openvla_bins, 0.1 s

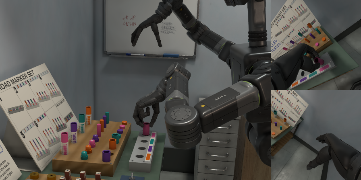R 52 -206 1591, -2 97 24, -100 -4 7, 96, tips 15 -12 123, 21 106 124, 4 106 125, -13 107 122, -28 104 102. L 42 125 1330, -4 97 24, 99 7 -13, 17, tips 14 -30 124, 24 -61 125, 6 -62 125, -10 -43 56, -22 -42 51. Base. Camera 481, 3 -97 -24

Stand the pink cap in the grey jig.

128 128 128 128 128 128 255 128 128 128 128 128 128 128 128 128 128 128 128 128 128 128 127 130 129 128 128 128 4 128 128 128 128 128 128 128 128 128 128 128 128 128 128 128 128 128 128
